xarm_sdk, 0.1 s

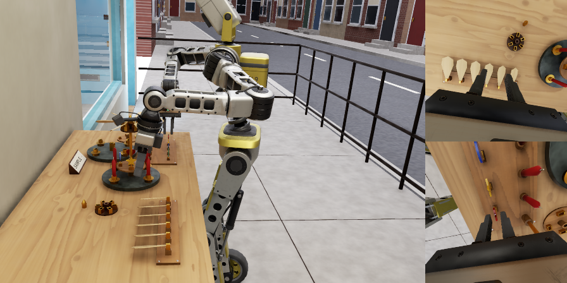R 293 -73 74, 0 0 -100, 97 23 0, 20. L 222 581 172, 21 4 -98, 18 -98 -1, 40. Base. Camera -89 1555 610, 10 -94 -33, -99 -13 5
right.set_servo_cartesian([293.3, -73.3, 74.5, 179.8, 0.1, 103.4])
right.set_gripper_position(156)
left.set_servo_cartesian([222.5, 580.8, 171.7, -179.7, -12.2, 10.5])
left.set_gripper_position(310)
base.move(0.0, 0.0, 0.0)

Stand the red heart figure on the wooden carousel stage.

right.set_servo_cartesian([292.5, -73.8, 49.5, 179.9, 0.1, 103.4])
left.set_servo_cartesian([222.8, 580.6, 171.7, -179.7, -12.1, 10.5])
base.move(-0.1, 0.0, 0.0)
